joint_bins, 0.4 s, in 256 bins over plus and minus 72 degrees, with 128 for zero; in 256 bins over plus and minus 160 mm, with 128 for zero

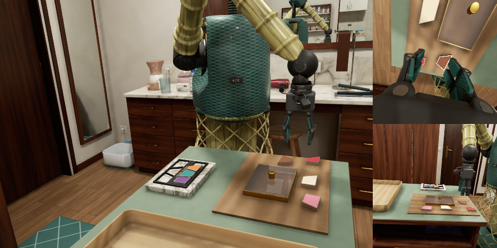R joints 134 -7 40 104 -37 -41 86, 618 176 115, -1 -1 -100, -38 -92 2, 57. Torso joints 605. Base. Camera 1571 -104 464, -95 -8 -29, -6 100 -7

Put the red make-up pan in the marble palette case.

125 121 129 125 129 132 132 130 127 128 128 128
